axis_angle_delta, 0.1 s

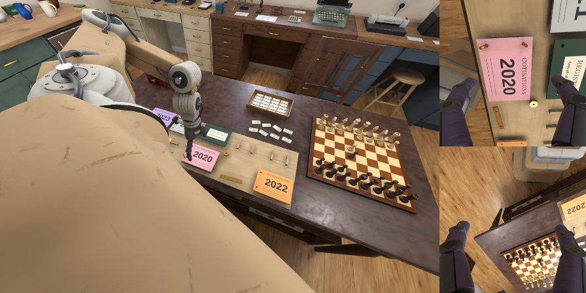R 325 -248 351, 0 0 -100, 0 100 0, 126, tips 0 -74 146, 0 74 147. L 211 403 95, 1 0 -100, 87 49 1, 118, tips 0 67 146, 0 -67 147. Base. Head 52 56. Camera 62 56 634, 34 44 -83, 79 -62 0

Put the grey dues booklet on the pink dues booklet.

right position: 0.0 0.0 0.0; rotation: 0.24 -0.97 -0.05 0.1
left position: 1.0 5.2 0.6; rotation: 0.37 0.65 0.66 0.7; gripper: 11.8; thumb: 0.0 0.1 0.0; index: 0.0 0.0 0.0
base: 0.0 0.0 0.0
head: -0.1 0.0
